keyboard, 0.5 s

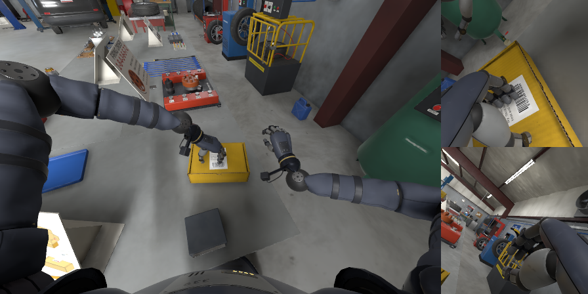R 192 445 443, -17 54 82, -11 -84 53, 17, tips 15 31 125, 21 63 125, 4 63 126, -12 63 121, -28 66 110. L -40 512 366, -8 100 0, -99 -8 -8, 53, tips 15 -12 125, 21 -80 126, 4 -80 125, -13 -82 122, -27 -84 109. Base. Head 0 49. Camera 1410, 0 75 66, 100 0 0

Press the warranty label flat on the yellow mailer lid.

R> d6 r1 w2 L> f2 s1 z2 index 0 -1 0 middle 0 -1 0
